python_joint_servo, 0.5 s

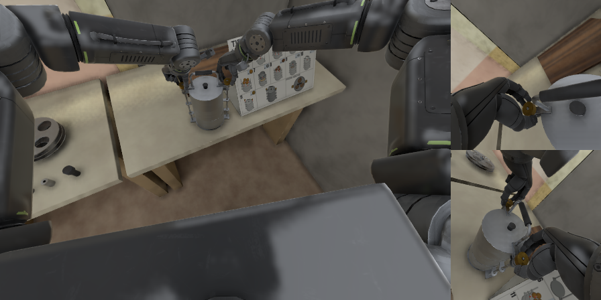R joints 105 36 -120 90 96 -33 10, 596 -104 206, 0 0 -100, 73 69 0, 26, tips 13 20 105, 20 58 105, 5 59 106, -8 34 54, -17 33 49. L joints 105 12 -119 85 69 -74 108, 603 54 205, 0 0 -100, -87 -49 0, 26, tips 13 -20 104, 20 -58 105, 5 -59 105, -8 -34 54, -18 -34 48. Torso joints 766. Base. Camera 118 -12 616, 45 -8 -89, -17 -98 0
right.servo_j([1.830, 0.623, -2.087, 1.575, 1.679, -0.573, 0.176])
right.gripper.move(0.026)
right.move_thumb(0.013, 0.020, 0.105)
right.move_index(0.020, 0.058, 0.105)
right.move_middle(0.005, 0.059, 0.106)
right.move_ring(-0.008, 0.034, 0.054)
right.move_little(-0.017, 0.033, 0.049)
left.servo_j([1.829, 0.216, -2.076, 1.482, 1.211, -1.295, 1.885])
left.gripper.move(0.026)
left.move_thumb(0.013, -0.020, 0.104)
left.move_index(0.020, -0.058, 0.105)
left.move_middle(0.005, -0.059, 0.105)
left.move_ring(-0.008, -0.034, 0.054)
left.move_little(-0.018, -0.034, 0.048)
torso.move(0.766)
base.move(0.000, 0.000, 0.000)

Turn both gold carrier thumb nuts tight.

right.servo_j([1.849, 0.610, -2.120, 1.595, 1.611, -0.558, 0.305])
right.gripper.move(0.015)
right.move_thumb(0.013, 0.026, 0.104)
right.move_index(0.020, 0.055, 0.105)
right.move_middle(0.005, 0.053, 0.105)
right.move_ring(-0.008, 0.034, 0.055)
left.servo_j([1.838, 0.231, -2.087, 1.503, 1.197, -1.257, 1.853])
left.gripper.move(0.017)
left.move_thumb(0.013, -0.025, 0.104)
left.move_index(0.020, -0.054, 0.105)
left.move_middle(0.005, -0.055, 0.105)
left.move_ring(-0.008, -0.034, 0.056)
left.move_little(-0.017, -0.033, 0.050)
